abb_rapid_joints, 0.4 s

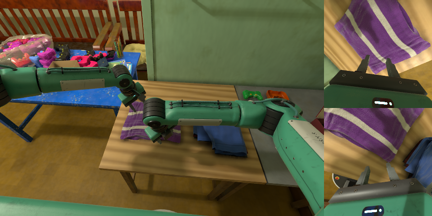R joints 70 12 -90 108 60 -102 54, 466 21 872, 17 -16 -97, 63 -74 23, 50. L joints 85 40 -103 97 82 -60 -80, 627 162 874, 16 -19 -97, -63 74 -24, 50. Torso joints 650. Base. Head 5 49. Camera 134 8 1438, 66 5 -75, 8 -100 0
T_ROB_R: MoveAbsJ [69.6,12.4,-90.1,107.9,60.1,-101.9,53.8], vmax, fine, tool0;
T_ROB_R: g_MoveTo 49.8;
T_ROB_L: MoveAbsJ [85.3,40.1,-103.1,97.4,81.6,-60.5,-80.4], vmax, fine, tool0;
T_ROB_L: g_MoveTo 49.8;
Set_torso [649.8];
Set_base [0.0,0.0,0.0];
Set_head [4.6,48.7];

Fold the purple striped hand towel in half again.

T_ROB_R: MoveAbsJ [66.7,10.6,-86.3,102.3,61.1,-100.7,61.5], vmax, fine, tool0;
T_ROB_R: g_MoveTo 53.8;
T_ROB_L: MoveAbsJ [85.1,32.6,-102.6,86.9,87.3,-65.4,-97.4], vmax, fine, tool0;
T_ROB_L: g_MoveTo 53.8;
